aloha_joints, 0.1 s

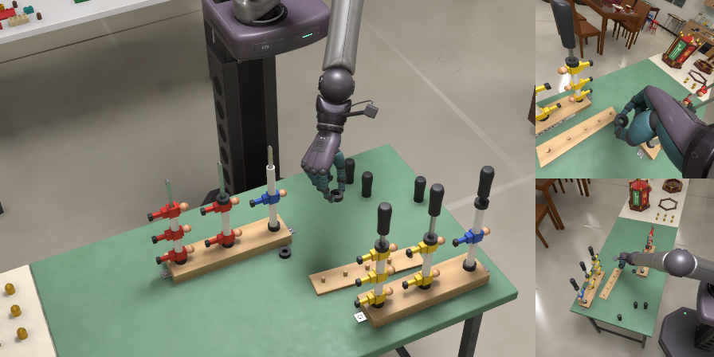R joints -29 54 -42 100 32 6 47, 634 -80 209, 28 15 -95, 46 -89 0, 15, tips 15 25 124, 15 64 126, 7 45 63, -10 43 56, -22 41 51. Torso joints 804. Base. Camera 1781 -709 1464, -68 28 -68, 41 91 -4
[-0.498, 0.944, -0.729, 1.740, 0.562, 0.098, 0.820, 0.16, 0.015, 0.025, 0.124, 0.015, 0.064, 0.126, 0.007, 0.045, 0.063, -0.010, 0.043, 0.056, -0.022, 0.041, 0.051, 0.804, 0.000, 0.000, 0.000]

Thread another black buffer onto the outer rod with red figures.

[-0.379, 0.793, -0.738, 1.813, 0.505, 0.116, 0.735, 0.00, 0.016, 0.033, 0.122, 0.016, 0.056, 0.124, 0.006, 0.044, 0.064, -0.011, 0.042, 0.057, -0.021, 0.041, 0.052, 0.804, 0.000, 0.000, 0.000]
